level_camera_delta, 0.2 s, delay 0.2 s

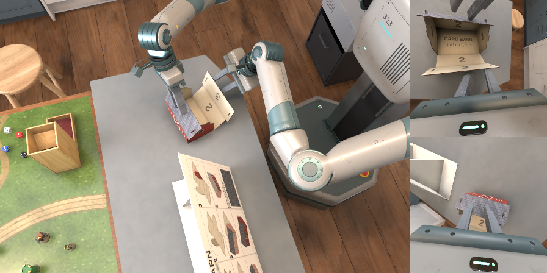R -86 988 492, 20 92 -35, -47 40 79, 33. L 31 1030 593, -52 85 11, -46 -38 80, 34. Base. Camera 1937, -1 93 37, 100 1 0

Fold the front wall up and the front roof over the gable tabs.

R501505501500500500501 L451473471505500503500 B500500500
